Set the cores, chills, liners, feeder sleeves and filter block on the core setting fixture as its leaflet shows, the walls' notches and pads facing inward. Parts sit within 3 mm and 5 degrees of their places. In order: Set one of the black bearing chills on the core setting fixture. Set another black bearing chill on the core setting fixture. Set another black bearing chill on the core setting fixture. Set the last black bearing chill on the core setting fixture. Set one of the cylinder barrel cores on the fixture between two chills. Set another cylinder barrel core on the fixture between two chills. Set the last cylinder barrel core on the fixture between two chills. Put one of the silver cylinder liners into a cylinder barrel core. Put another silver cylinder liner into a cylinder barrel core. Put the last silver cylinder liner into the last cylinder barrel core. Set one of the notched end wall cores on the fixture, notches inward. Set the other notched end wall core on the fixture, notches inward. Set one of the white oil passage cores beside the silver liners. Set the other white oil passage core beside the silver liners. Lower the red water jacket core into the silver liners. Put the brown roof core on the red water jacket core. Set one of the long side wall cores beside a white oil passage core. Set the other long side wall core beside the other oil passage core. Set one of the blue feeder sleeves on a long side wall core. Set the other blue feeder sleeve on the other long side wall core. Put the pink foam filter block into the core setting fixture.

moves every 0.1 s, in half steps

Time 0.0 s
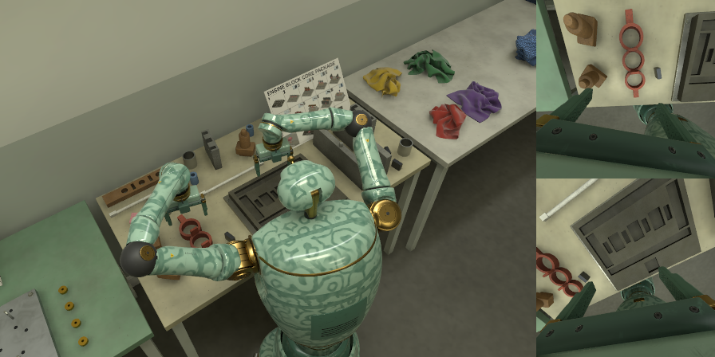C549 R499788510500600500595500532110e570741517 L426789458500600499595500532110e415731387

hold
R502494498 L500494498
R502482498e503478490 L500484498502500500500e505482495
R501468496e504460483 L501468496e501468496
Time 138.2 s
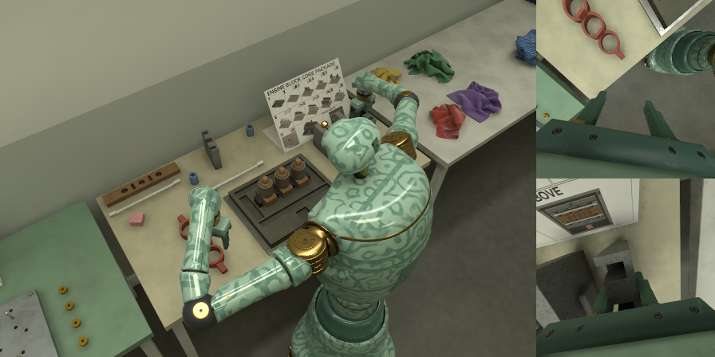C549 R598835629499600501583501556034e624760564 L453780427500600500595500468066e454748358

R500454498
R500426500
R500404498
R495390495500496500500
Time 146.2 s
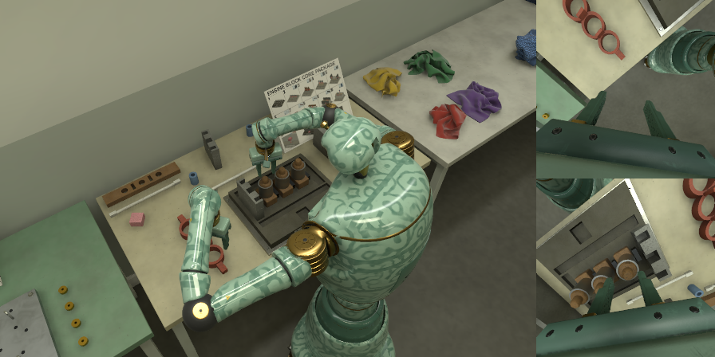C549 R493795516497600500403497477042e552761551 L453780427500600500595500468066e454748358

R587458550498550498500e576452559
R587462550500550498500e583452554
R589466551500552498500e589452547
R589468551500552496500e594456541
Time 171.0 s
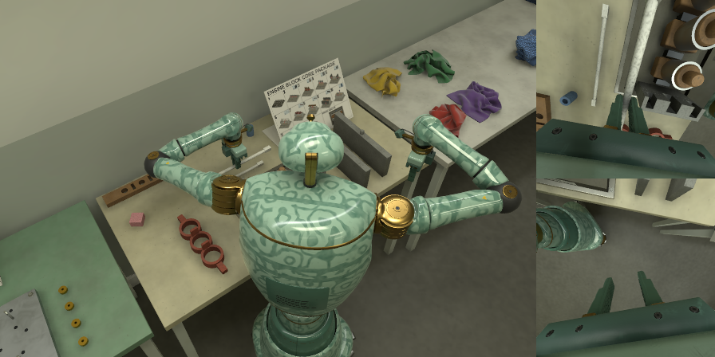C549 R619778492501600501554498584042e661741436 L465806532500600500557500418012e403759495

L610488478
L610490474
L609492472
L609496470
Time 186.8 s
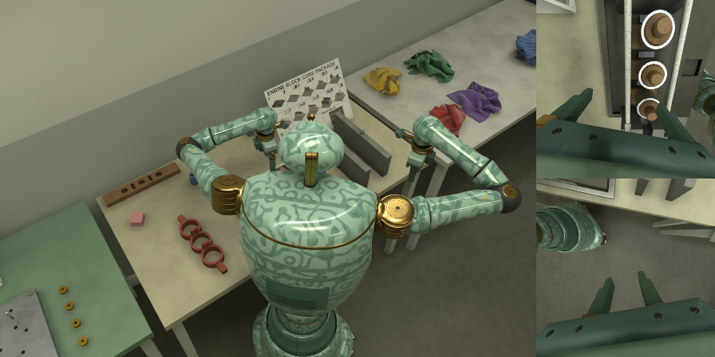C549 R619778492501600501554498584042e661741436 L492804537500600500535500406109e425763513

hold
B497501507
B493502520
B488504534
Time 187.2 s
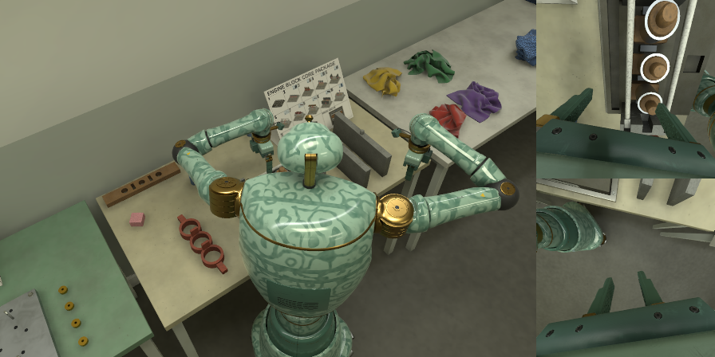C549 R617779494501600501552499586042e660741439 L488804535499600500538500408109e421762509

B483505547
B479505558
B477506566
L502498498 B475506571
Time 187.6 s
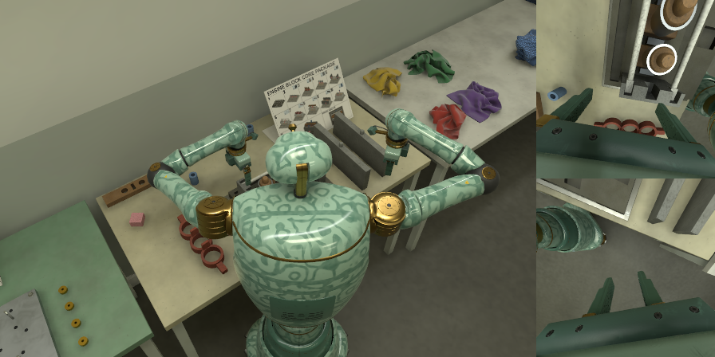C549 R597778501501600501535499594042e652741453 L463804517500600500555500417109e405762484

B473506575
B474506574
B475506570
B478506562
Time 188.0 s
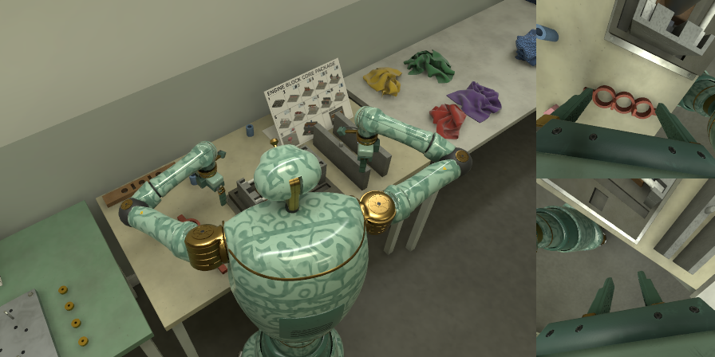C549 R574778505501600501514498599042e638741470 L440804492500600500572500430109e390762447

B481505552
B486504540
B491503527
B496502512
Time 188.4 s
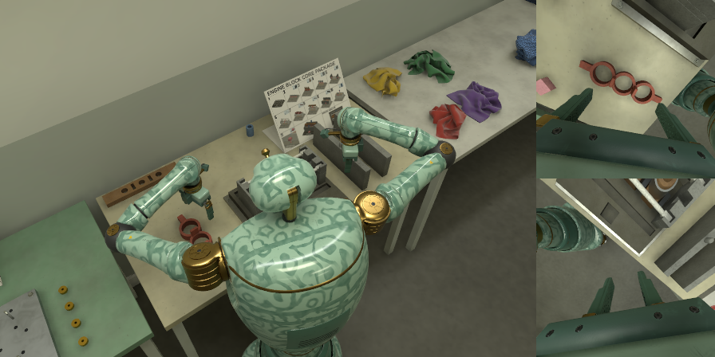C549 R562778505501600502503498600042e628741479 L431804477500600500579500438109e385762424

hold
hold
hold
hold
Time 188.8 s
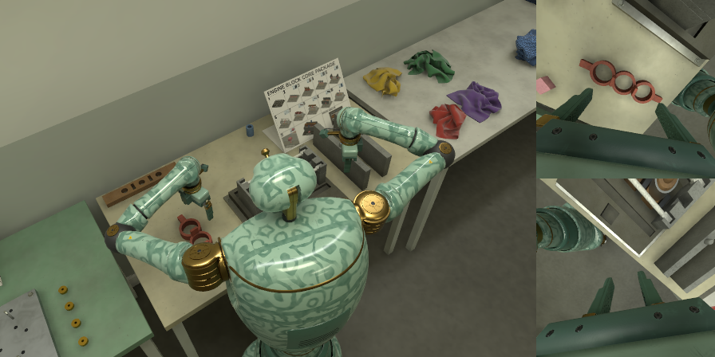C549 R562778505501600502503498600042e628741479 L431804477500600500579500438109e385762423

hold
hold
L497522494500506500500
L490546487500514500500
L484568482500522500500
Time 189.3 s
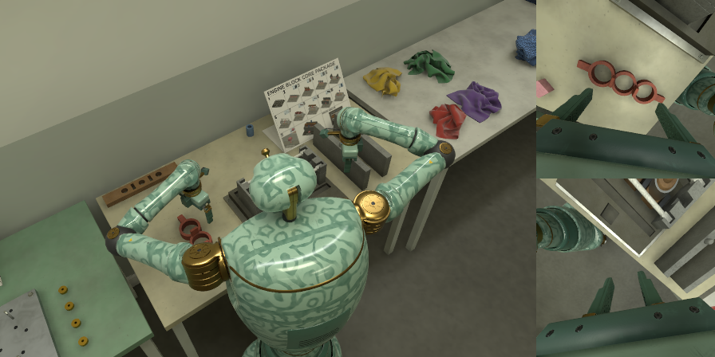C549 R562778505501600502503498600042e628741479 L430807477500600500576500436109e385766421

L483578478500526500500
L485580480500522500500
L490576485502516500500
L495564493502508500500e511544478
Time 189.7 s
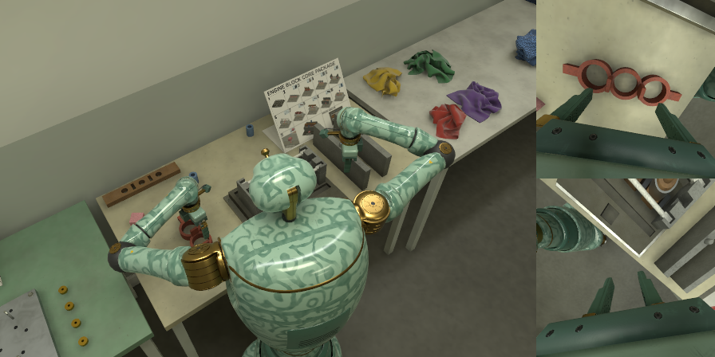C549 R562778505501600502503498600042e628741479 L427826473500600500564499423109e385776413

L498548496500504500500e512534486
L500524498
L500506500
hold
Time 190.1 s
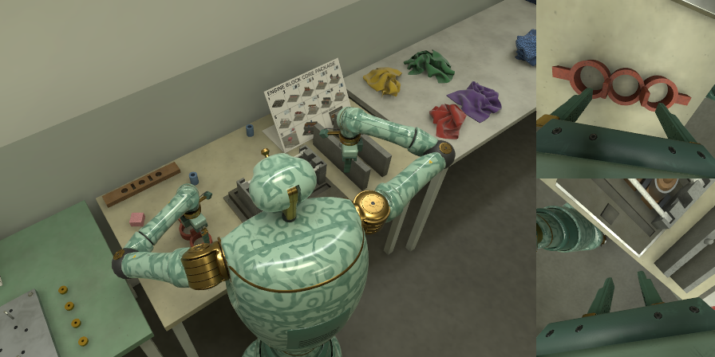C549 R562778505501600502503498600042e628741479 L426833472500600499562499422109e387781412

hold
L500510500
L500522500502500502500
L500530500
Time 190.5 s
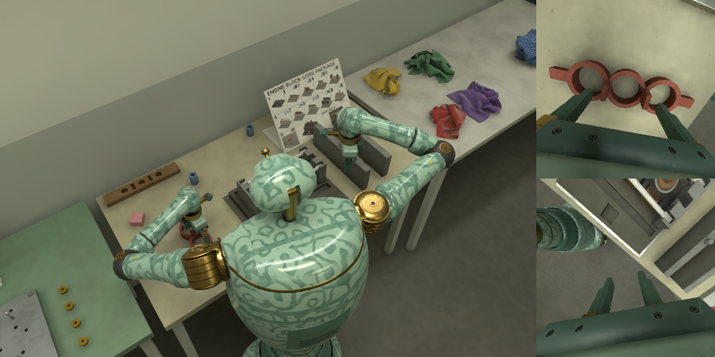C549 R562778505501600502503498600042e628741479 L426835472500600500562500422109e388782411

L500530500
L500526498
L500520498
hold
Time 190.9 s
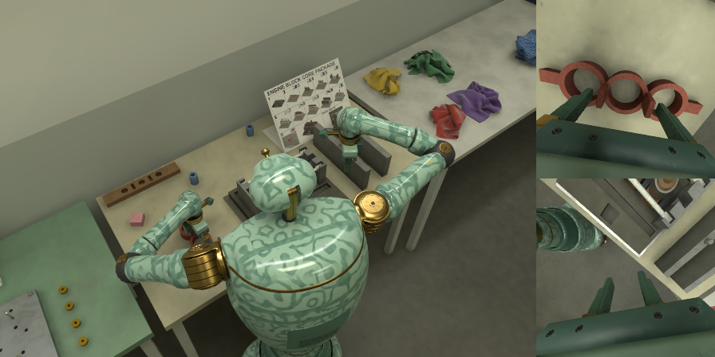C549 R562778505501600502503498600042e628741479 L426841472500600500562500422109e389785410

L500502500
hold
L500500500500500500468
hold
hold
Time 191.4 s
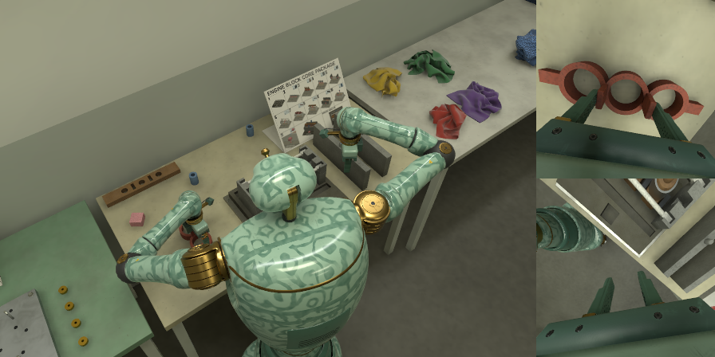C549 R562778505501600502503498600042e628741479 L426841473500600500562500422089e389785410

hold
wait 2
L500478500
L500456500
L500430502500502500500
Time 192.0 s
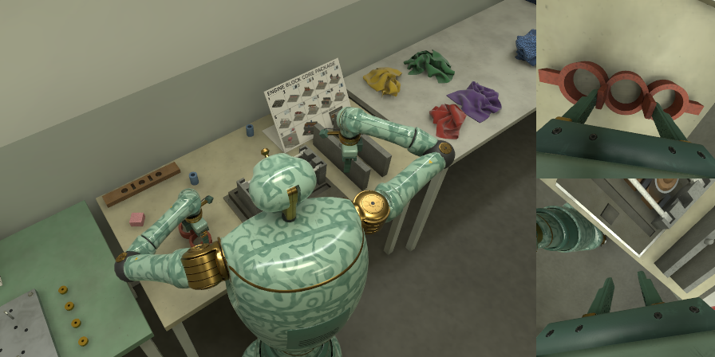C549 R562778505501600502503498600042e628741479 L426837473500600500563500422090e388783411

L502412504500506500500
L507396509500512500500
L510390515500516500500
L513388521502522500500
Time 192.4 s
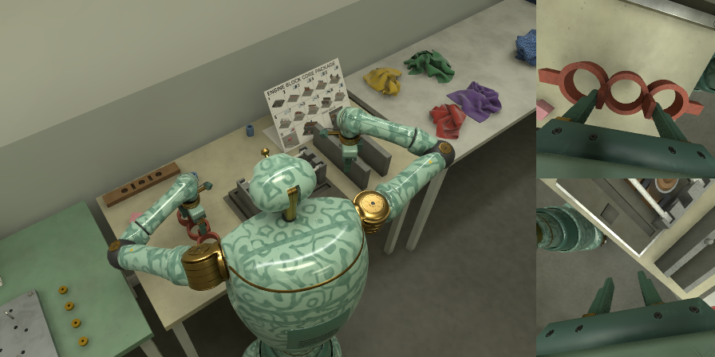C549 R562778505501600502503498600042e628741479 L427817474500600499556500417090e385772417

L515390524502526500500
L520400528502530502500e508448547
L520414530500532502500
L520434528500532500500
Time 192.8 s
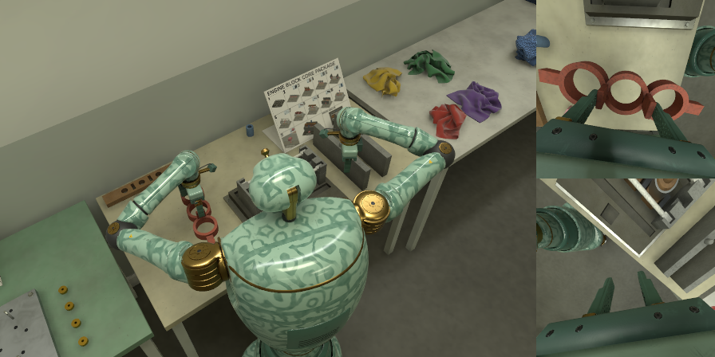C549 R562778505501600502503498600042e628741479 L431797480499600500537500407090e386760426

L517456524502526500500
L510476515502516500500
hold
hold
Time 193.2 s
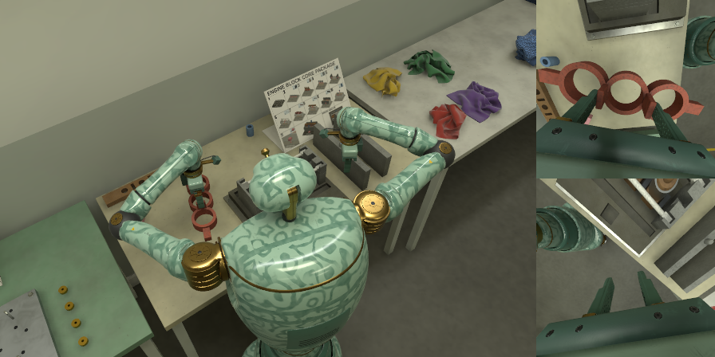C549 R562778505501600502503498600042e628741479 L433791483500600500524500403090e388757431

hold
hold
hold
B500502494
B501504484
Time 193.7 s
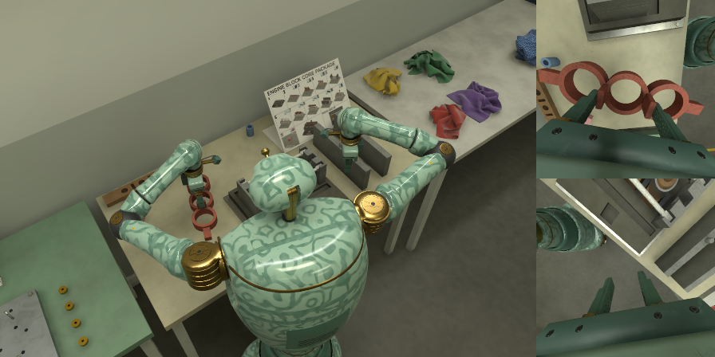C549 R563778505501600502504498600042e628741478 L433791484500600500524500403090e388757431

B503507473
B504509462
B505512451
B506514443
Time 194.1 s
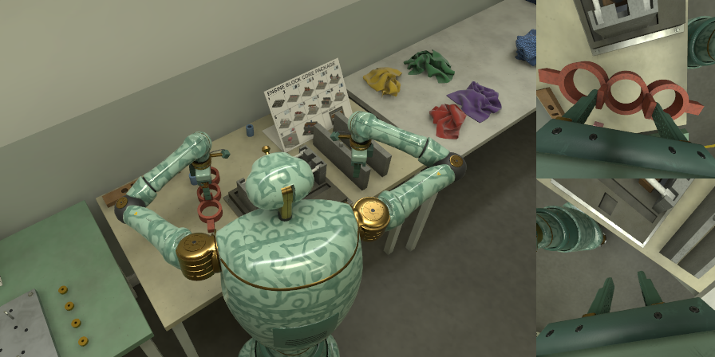C549 R570778499501600501515498599042e632741465 L439791493500600500513500401090e389757445

B507516435
B507517429
B508518424
B509519423
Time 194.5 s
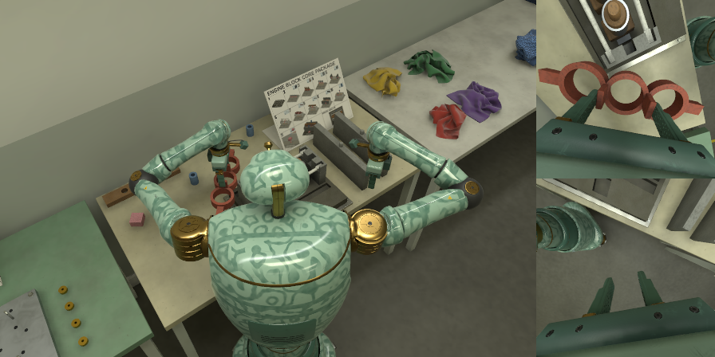C549 R583778486501600501535498594042e636741440 L453791507500600500492500400090e394757471

B509519421
B508519422
B508518425
B507517429
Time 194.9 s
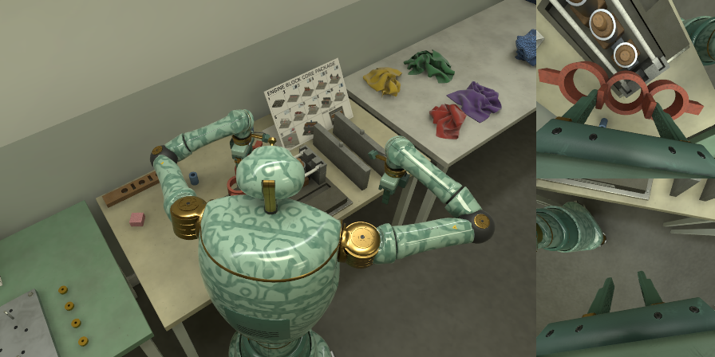C549 R594778467501600501558498582042e635741412 L475791520500600500467500406090e406757498

B507516434
B506514442
B505512451
B504510462
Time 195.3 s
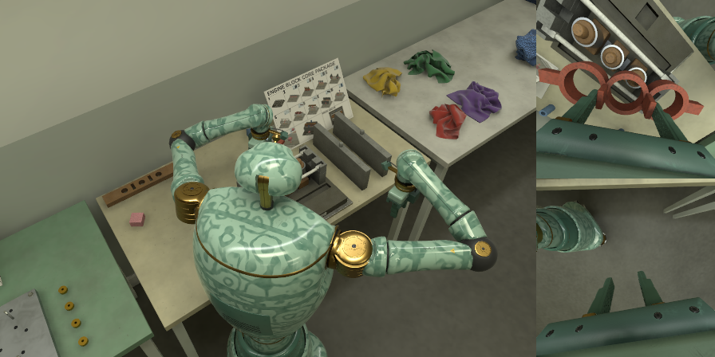C549 R599778454501600501570498571042e629741391 L490791526500600500452500412090e419757516

B503507472
B501504484
hold
hold
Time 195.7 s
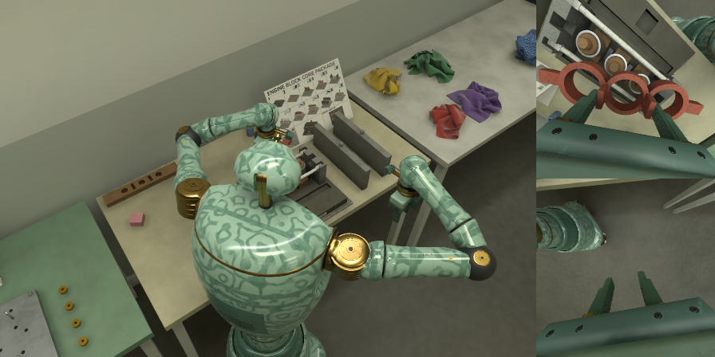C549 R599778450501600501573498568042e627741385 L493791527500600500448500414090e424757522

hold
hold
L512498501500512500500
L525498503500524500500
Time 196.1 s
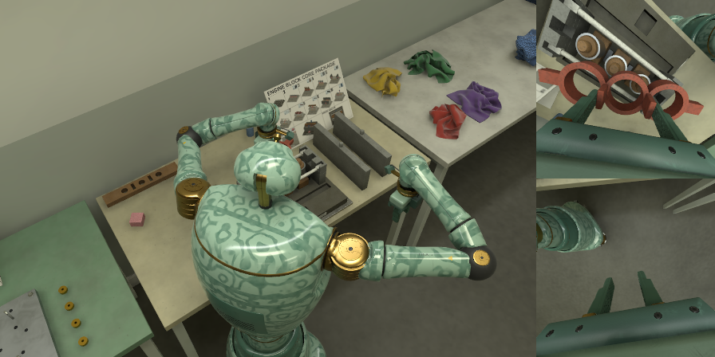C549 R599778450502600501573498568042e627741385 L494791527500600500445500416090e425757522

L533498504502530500500
L535498506502532500500
L535498506500532500500e535500504
L533500506502530500500e531502502
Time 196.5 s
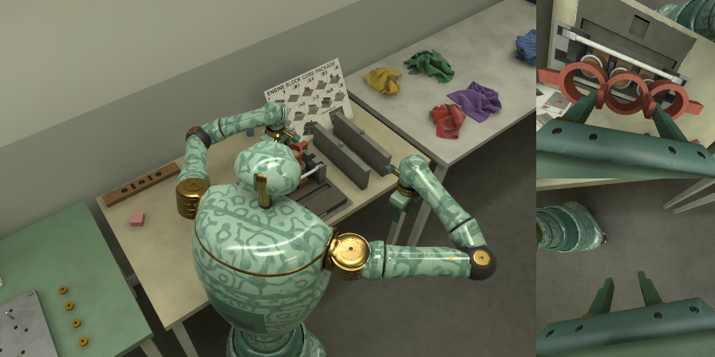C549 R599778450502600501573498568042e627741385 L502792529500600500425500434090e433759523

L527508505502524500500e526510501
L518514502500518500500
L510508501500510500500
L504502500502504500500
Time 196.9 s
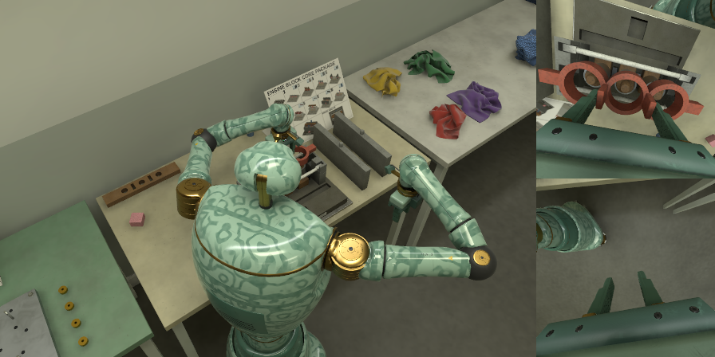C549 R599778450502600501573498568042e627741385 L506794529500600501418500443090e437761522

hold
hold
L500496500
hold
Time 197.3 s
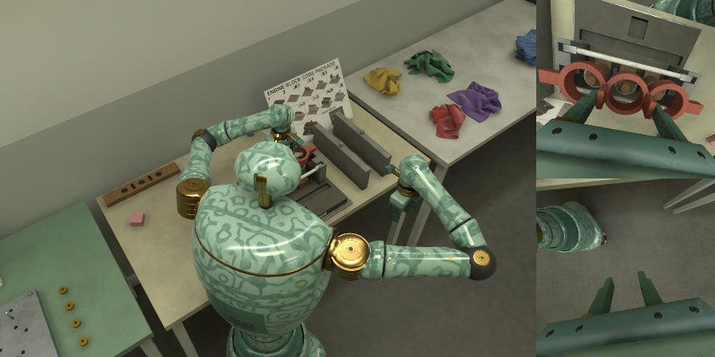C549 R599778450502600501573498568042e627741385 L506795529500600501418501443090e437762522

L500496500500502500500
hold
L500496498
hold
L500500498
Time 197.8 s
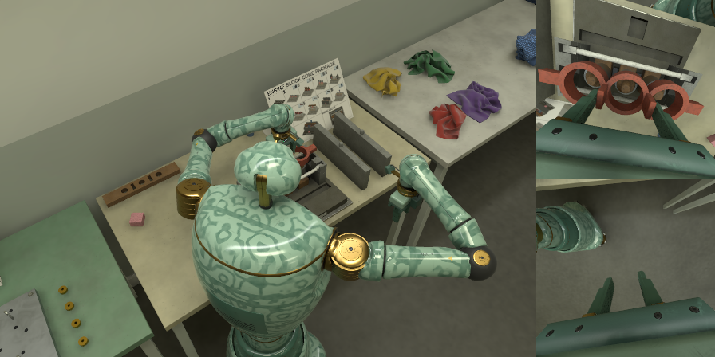C549 R599778450501600501573498568042e627741385 L506795529500600501417501444090e437762522

L500506498
L500516500500502500500
L500524500
L498526498
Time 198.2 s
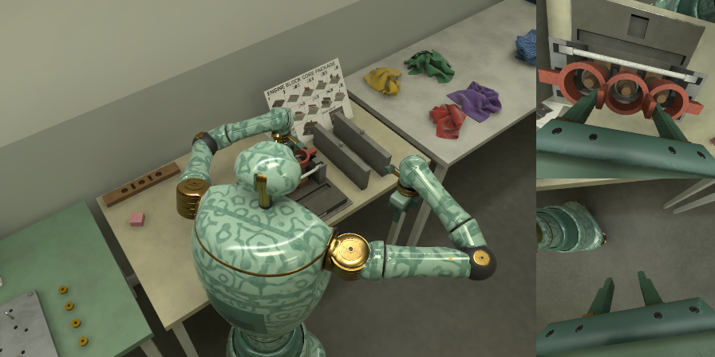C549 R599778450501600501573498568042e627741385 L506799530500600501417501444090e437765522

L498522498
L498520498
L500520498
L500512498
